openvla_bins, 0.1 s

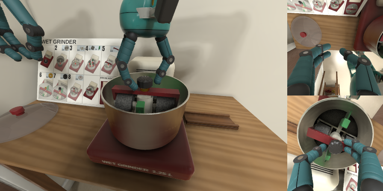R 4 -36 225, 0 85 53, -94 17 -28, 45, tips 0 -32 145, 12 30 146, -12 31 147. L -257 -95 212, 0 84 54, 99 9 -14, 22, tips 0 20 146, 12 -19 147, -12 -19 146. Base. Head -2 32. Camera 275, 0 -85 -53

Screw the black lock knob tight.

128 128 128 128 95 107 92 128 128 128 128 128 128 128 128 128 128 128 128 128 128 128 44 128 128 128 128 128 128 128 128 128 128 128 128 128 128
